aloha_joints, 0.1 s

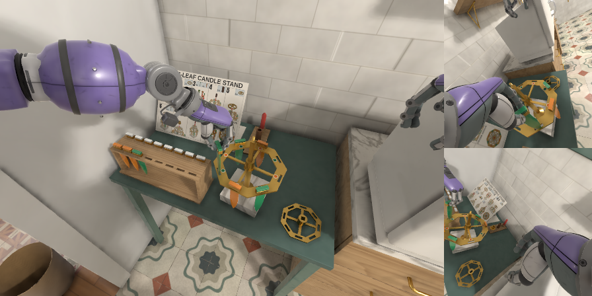R joints 62 68 -19 119 75 -89 23, 439 -300 1172, -1 0 -100, 97 25 0, 41, tips 15 19 124, 24 75 125, 6 75 125, -10 40 66. L joints 110 43 -108 97 105 -38 -22, 503 77 1023, 2 -3 -100, -41 91 -3, 7, tips 16 -35 124, 24 -58 125, 7 -57 125, -10 -43 56. Torso joints 504. Base. Camera 123 12 1400, 70 10 -71, 14 -99 0
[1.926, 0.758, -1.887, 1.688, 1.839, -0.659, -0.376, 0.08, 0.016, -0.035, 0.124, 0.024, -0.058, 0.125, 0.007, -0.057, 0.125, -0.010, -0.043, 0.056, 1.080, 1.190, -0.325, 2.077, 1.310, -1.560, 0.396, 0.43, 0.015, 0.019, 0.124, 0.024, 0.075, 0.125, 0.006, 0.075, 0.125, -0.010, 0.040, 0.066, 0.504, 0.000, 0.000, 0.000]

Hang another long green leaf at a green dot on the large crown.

[1.874, 0.740, -1.917, 1.661, 1.823, -0.598, -0.400, 0.00, 0.017, -0.048, 0.120, 0.023, -0.051, 0.123, 0.006, -0.051, 0.122, -0.010, -0.043, 0.056, 1.078, 1.190, -0.326, 2.076, 1.309, -1.559, 0.395, 0.43, 0.015, 0.018, 0.124, 0.024, 0.075, 0.125, 0.006, 0.075, 0.125, -0.010, 0.040, 0.066, 0.504, 0.000, 0.000, 0.000]
